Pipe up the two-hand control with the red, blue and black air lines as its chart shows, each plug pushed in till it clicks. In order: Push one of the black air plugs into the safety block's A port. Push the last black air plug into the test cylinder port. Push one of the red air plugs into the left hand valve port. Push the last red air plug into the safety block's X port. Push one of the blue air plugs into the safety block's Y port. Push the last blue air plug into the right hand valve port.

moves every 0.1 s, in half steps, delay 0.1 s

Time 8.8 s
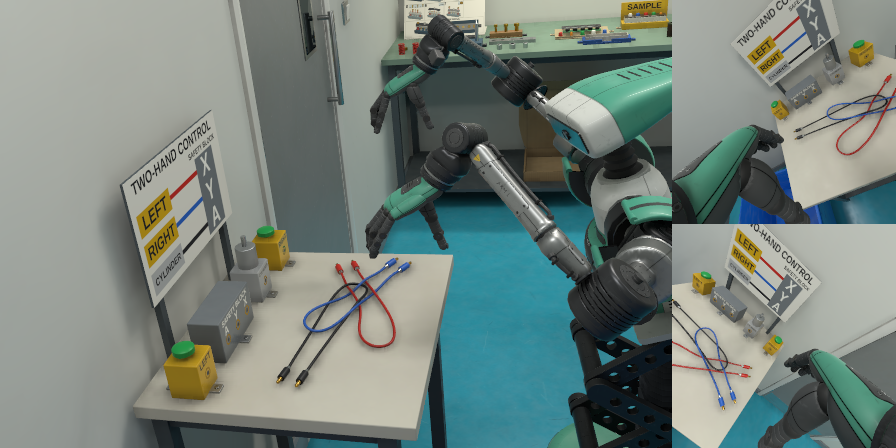C525 R524630652500600500401500512096t515488623i521606624m504606625r487607622l472604602e597627703 L517647542500600500599500488096t515512623i521394624m504394625r487393622l472396602e587649489

hold
Rm500498500
Ri498500500m500481499r500489501l500498501
Ri496500500m500456485r500458494l502476507
Ri495500500m502446462r502437467l506446496
Rm502461457r503452448l507440467
Ri498500500m502484471l505464455
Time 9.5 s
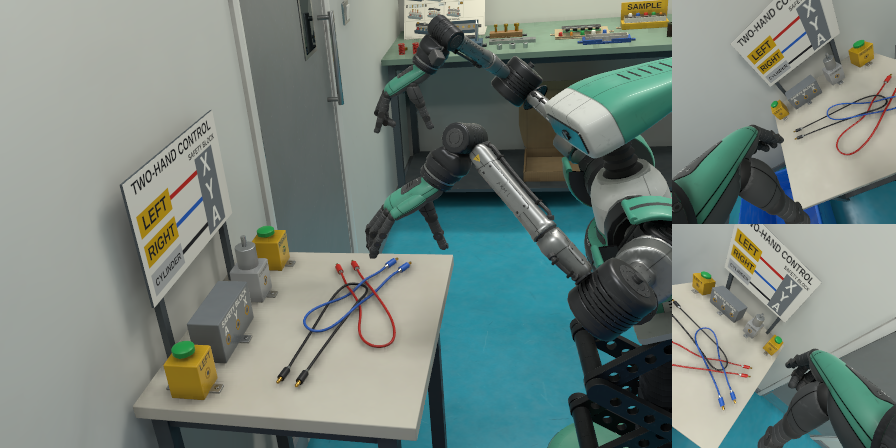C525 R524630652500600500401500512079t515488623i517606624m504559607r488560612l475574609e597627703 L517647542500600500599500488096t515512623i521394624m504394625r487393622l472396602e587649489

Rl501491466
Rm500499494l500501485
Ri500499500m500500495r500500495
Rt500506502i500494502l500501498
R500502500t500511501i500489501
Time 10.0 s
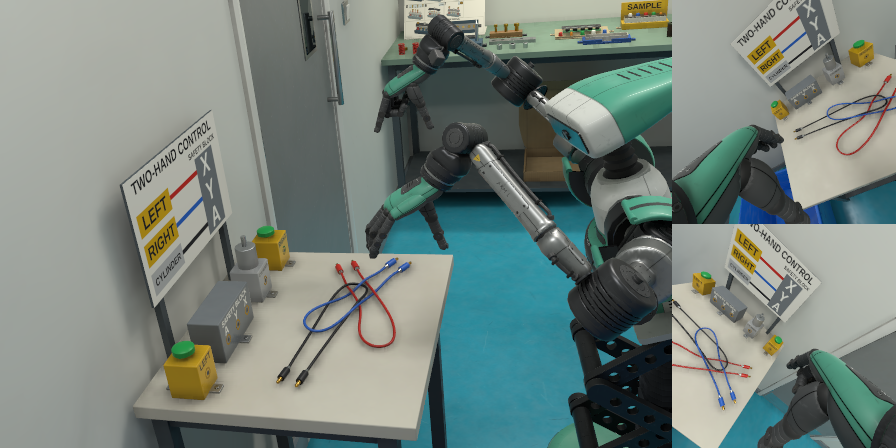C525 R524630652500600500401500512071t515488623i515605624m506543575r490540569l479538561e597627703 L517647542500600500599500488096t515512623i521394624m504394625r487393622l472396602e587649489

Rt500511501i500485498
R500502500t500510499i500489495
Rt500509495i500490488
Rt500511489i501489485 L502498500
Rt501511484i501489489
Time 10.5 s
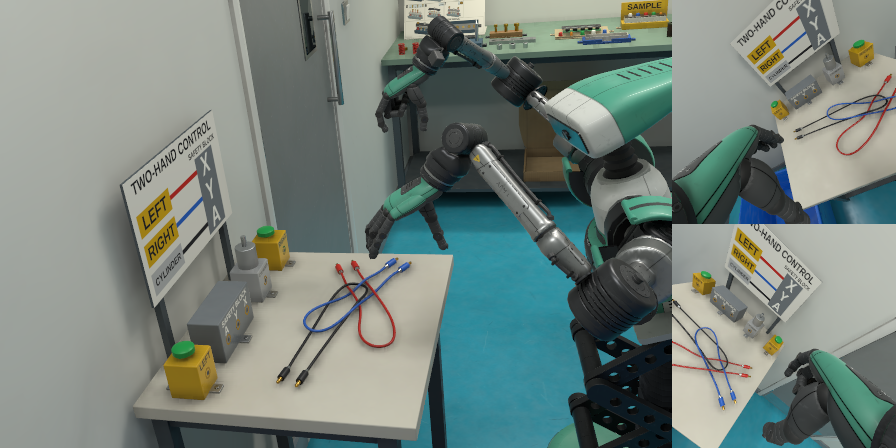C525 R524631652500600500401500512044t515504623i515585619m506543574r490540566l478539560e597627704 L517647542500600500599500488096t515512623i521394624m504394625r487393622l472396602e587649489

Rt501510487i501490495
Rt501511493i501491499 B503504499
Rt501510497 B508512497
Rt500504499 B514522495
B519531494
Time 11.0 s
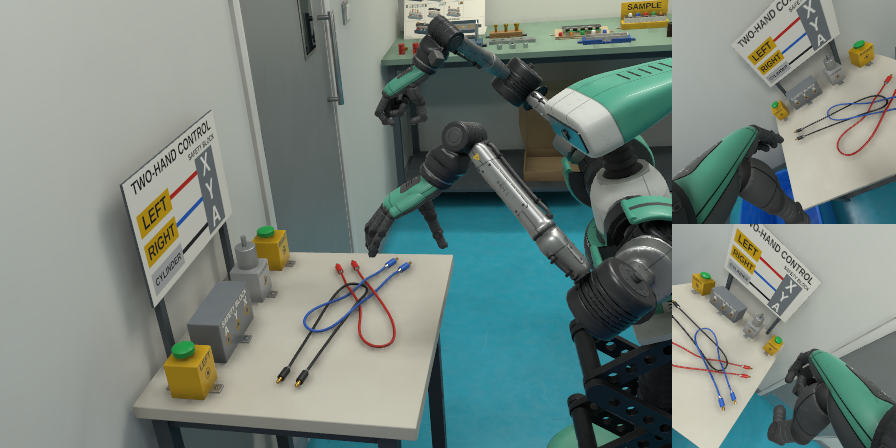C525 R523631652500600499401500513018t517522607i517568608m506543574r490540566l478539560e596627702 L516646542500600499599500488096t515512623i521394624m504394625r487393622l472396602e585649487

Rt500499500i500499500 B524539492
Rt500503500 B528545491
B532550489
Rt500503499i500496498l501500499 B535554488
Rt500501500i500500499l501500500 B536556488
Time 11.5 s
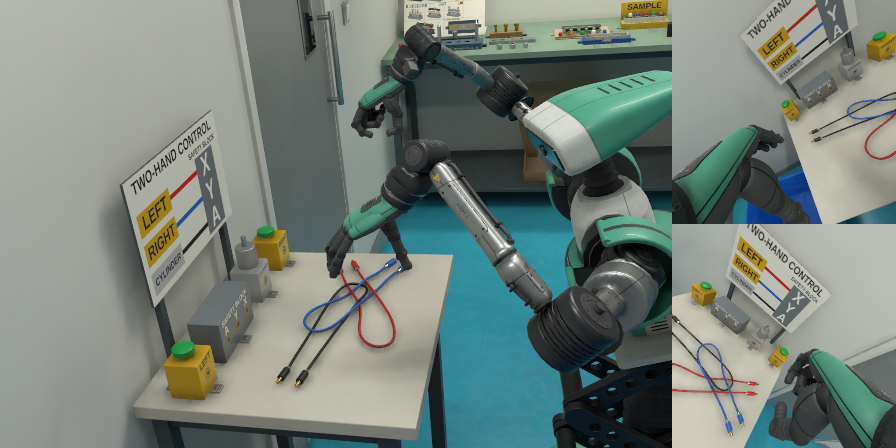C525 R508631635500600500401500516015t517525606i517567608m506543574r490540566l478539560e583627684 L498647526500600500599500485096t515512623i521394624m504394625r487393622l472396602e565649470

R498500498i500501500 B536557488
B536556488
B534553488
B531549490
B528544491
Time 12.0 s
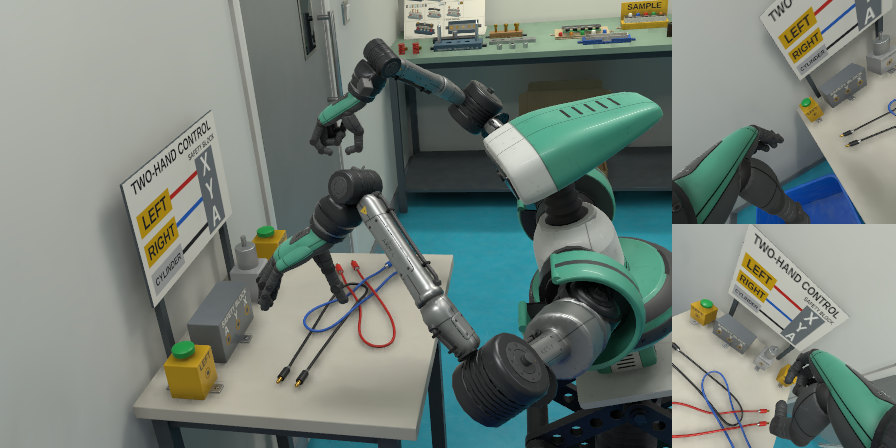C525 R486631614500600500402500520013t517527606i517567608m506543574r490540566l479539560e564627660 L471647505500600500598500480096t515512623i521394624m504394625r487393622l472396602e536649447

B524537492
B518529494
B512520496
B506511498
hold
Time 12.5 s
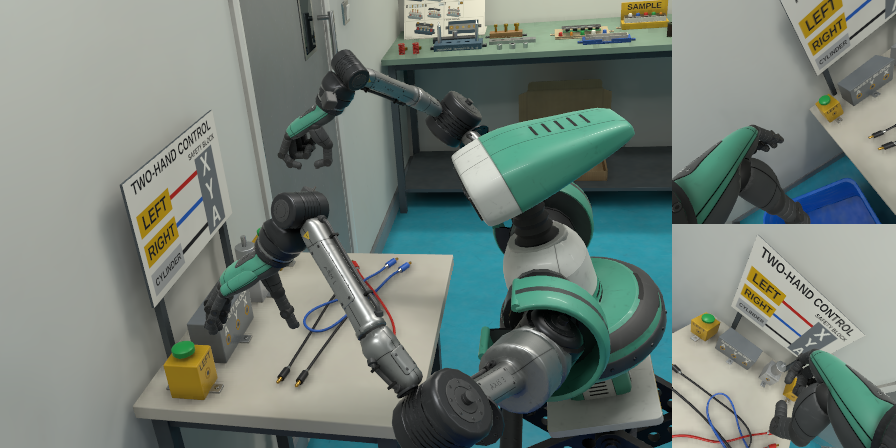C525 R472631602501600500403500523013t517527606i517567608m506543574r490540566l479539560e552627646 L454647493501600500598499478096t515512623i521394624m504394625r487393622l472396602e518649433

hold
hold
hold
hold
hold
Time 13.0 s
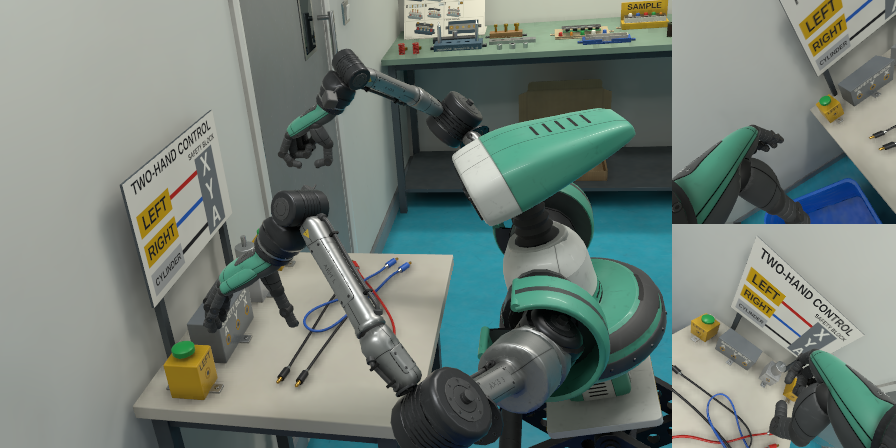C525 R473631602500600500403500523013t517526606i517567608m506543574r490540566l479539560e551627645 L455647494500600500598500478096t515512623i521394624m504394625r487393622l472396602e518649433

hold
hold
hold
hold
R499506494
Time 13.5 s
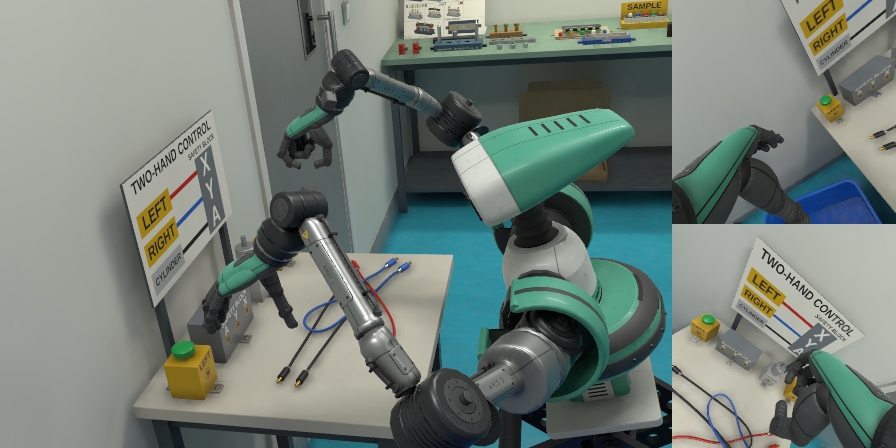C525 R473631602500600500403500523013t517526606i517567608m506543574r490540566l479539560e551627645 L454647493500600500598500478096t515512623i521394624m504394625r487393622l472396602e518649433

R495516487498502500500
R492530479496502502500
R487542470496502502500
R483560460494504501500
R480572451492506503500
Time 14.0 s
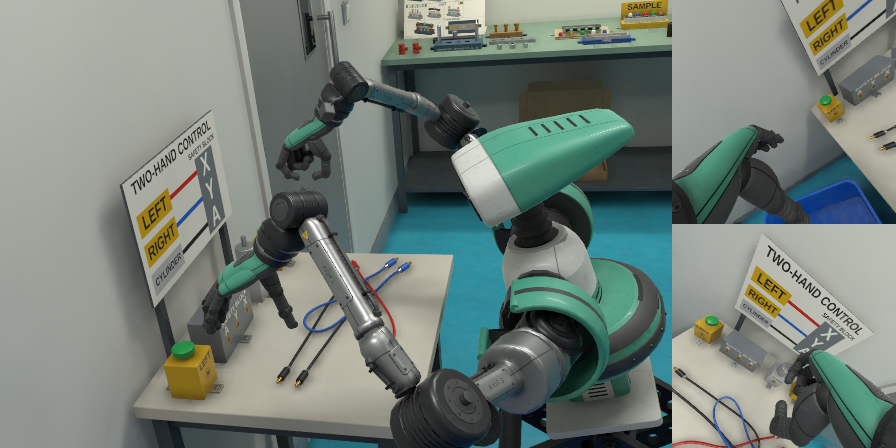C525 R471637598500600498403500524013t517526606i517567608m506543574r490540566l479539560e550629646 L454647493500600500598500478096t515512623i521394624m504394625r487393622l472396602e518649433

R478580445492506503500
R477582443492506503500
R477582441492506503500
R477582443492506503500e471518487
R477584443492504503500e470520484
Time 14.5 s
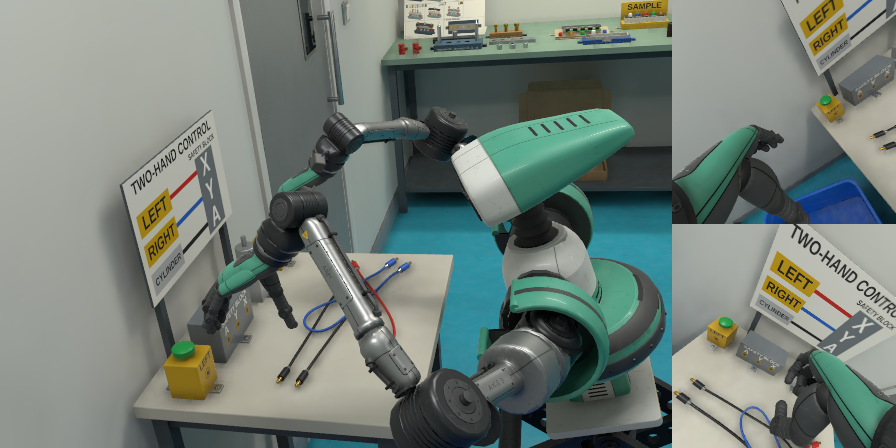C525 R465658583497599490404500529013t517526606i517567608m506543574r490540566l479539560e543635644 L454647493500600500598500478096t515512623i521394624m504394625r487393622l472396602e518649433

R477584443490504503500e466522480
R477584441490506503500
R477580443491506505500
R476580445491506505500
R478576449492506503500
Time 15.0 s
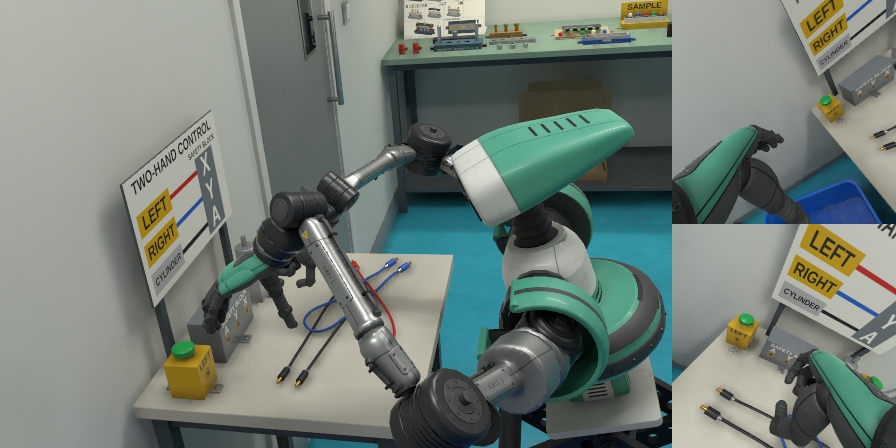C525 R459681566494598482406500534013t517526606i517567608m506543574r490540566l479539560e534641638 L454647493500600500598500478096t515512623i521394624m504394625r487393622l472396602e518649433

R483564456494504503500
R486550464496504504500
R491534477
R494520485498502502500
hold
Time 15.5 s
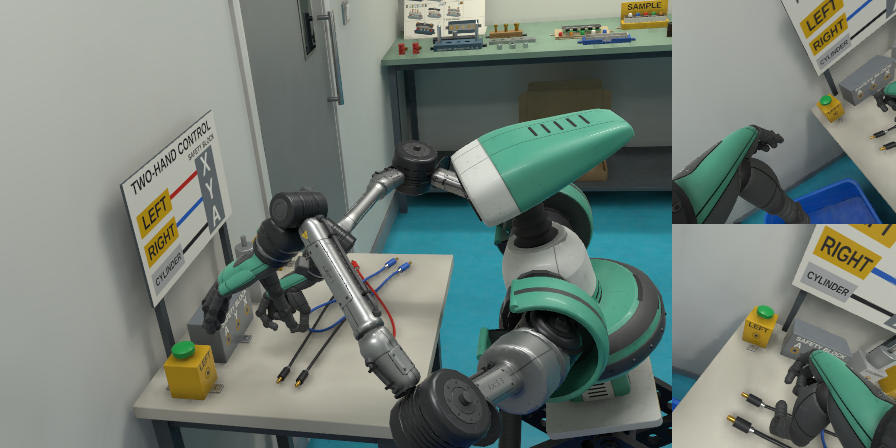C525 R455696555491597477407500538013t517526606i517567608m506543574r490540566l479539560e526647631 L454647493500600500598500478096t515512623i521394624m504394625r487393622l472396602e518649433

R500502498
hold
hold
R493504491508500497500
R484510480517500492500
R478516467525500489500
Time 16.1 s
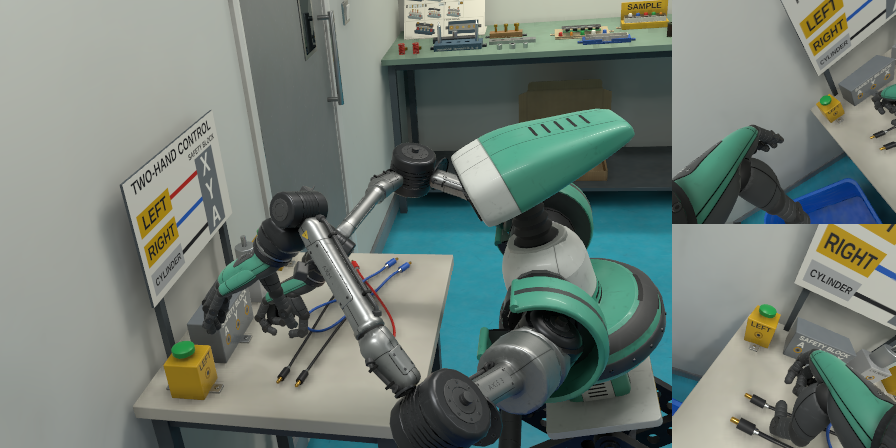C525 R454698554491597479408500538013t517526606i517567608m506543574r490540566l479539560e525647629 L454647493500600500598500478096t515512623i521394624m504394625r487393622l472396602e518649433

R474522461530500487500
R474528461528500487500
R479538469523500491500
R488550482515500496500
R495556491
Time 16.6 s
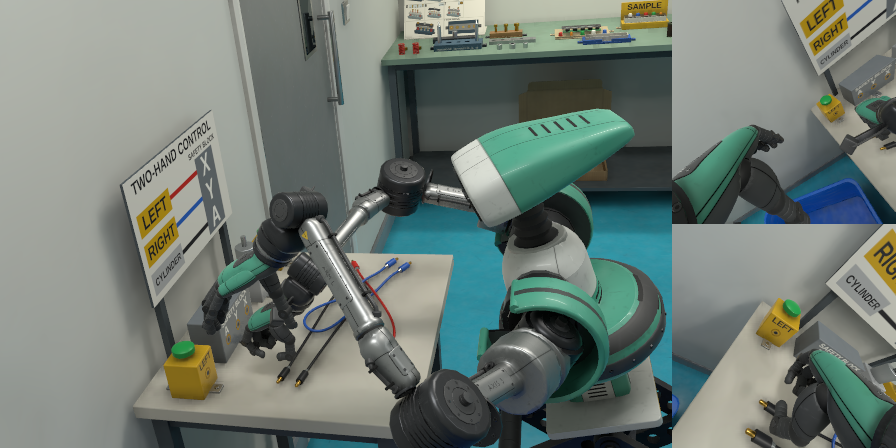C525 R448705545502600502407501538013t517526606i517567608m506543574r490540566l479539560e517648607 L454647493500600500598500478096t515512623i521394624m504394625r487393622l472396602e518649433

R500550498
R502536500
R506520497
R513512493
R517504494
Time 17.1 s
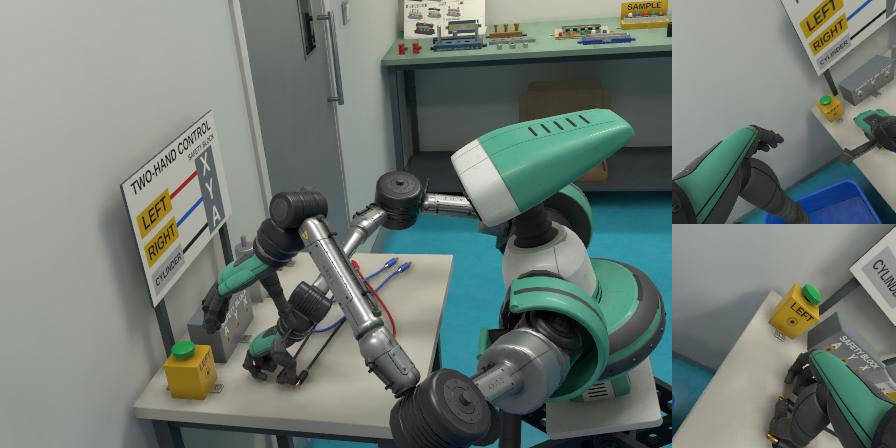C525 R448717544503600505408501538013t517526606i517567608m506543574r490540566l479539560e516653604 L454647493500600500598500478096t515512623i521394624m504394625r487393622l472396602e518649433

R518500498
R509498507
R500500518
R501500526
R507500527498500500500
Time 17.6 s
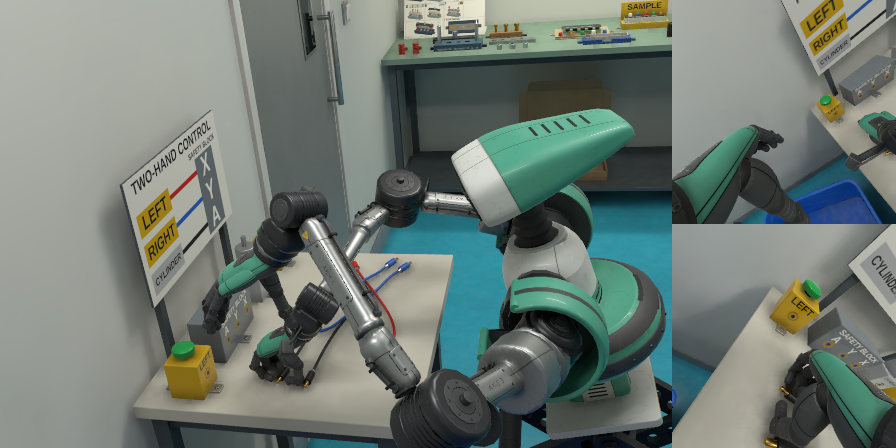C525 R451717545502600505408500538013t517526606i517567608m506543574r490540566l479539560e516653607 L454647493500600500598500478096t515512623i521394624m504394625r487393622l472396602e518649433

R510500521489500505500
R508502517481500508500
R507504511479500510500
R503504506481500508500
R502502502489500505500
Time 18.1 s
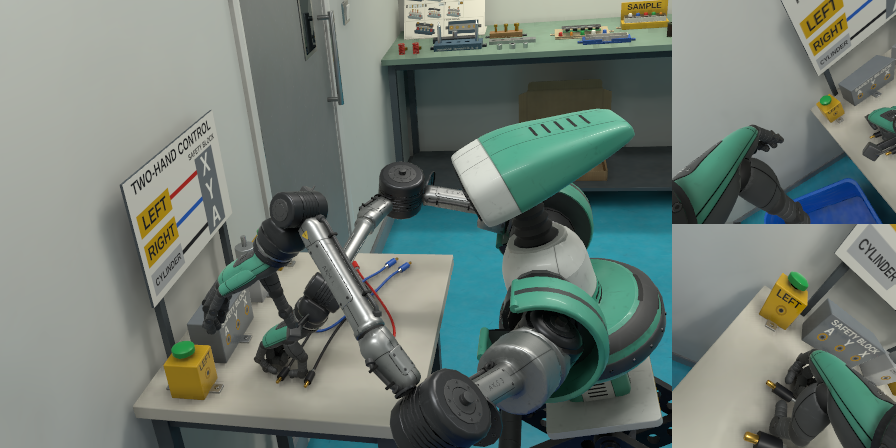C525 R452718550497600493408500538013t517527606i517567607m506543574r490540566l479539560e519653617 L454647493500600500598500478096t515512623i521394624m504394625r487393622l472396602e518649433

R502502500496500502500
hold
Rt500500501
Rt500502501i500498501
Rt500504500i500495500
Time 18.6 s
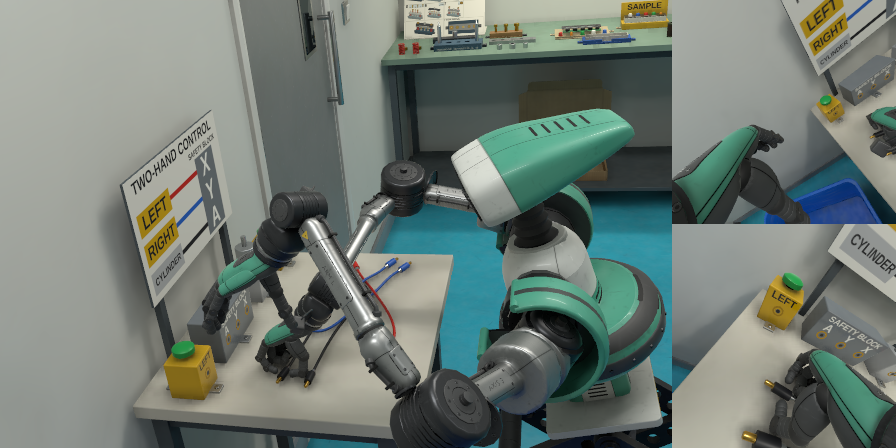C525 R452718550495599488408500538013t517527606i517567607m506543574r490540566l479539560e520654620 L454647493500600500598500478096t515512623i521394624m504394625r487393622l472396602e518649433

R504504500t500504500
Ri500495500
R502504498t500502500i500495500
Rt500502500i501495500
Rt500502500i500495500
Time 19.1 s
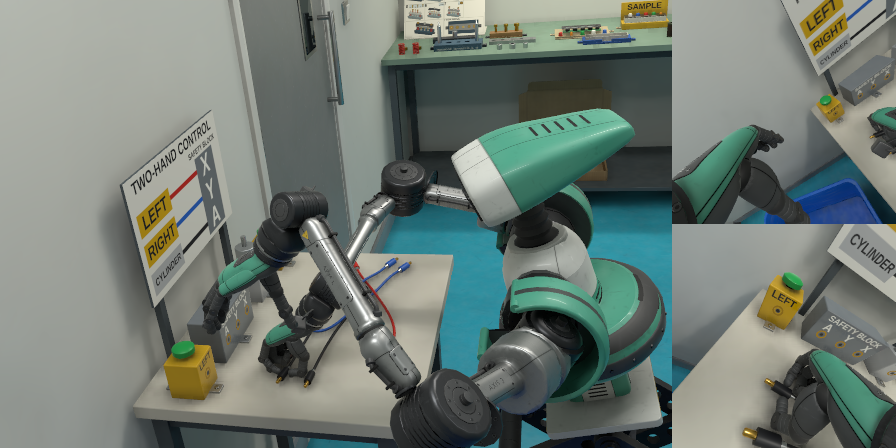C525 R453718550495599488408500538005t517531606i518561608m506543574r490540566l479539560e520654621 L454647493500600500598500478096t515512623i521394624m504394625r487393622l472396602e518649433

R500504500t500499500i500499500
Rt501509496i502491495m500500499r500501498l500500499
Rt503520489i504483488m500500497r500500497l500500497
R500502500t504526484i505478483m500500497r500500497
Rm500500497r500500497l501500497
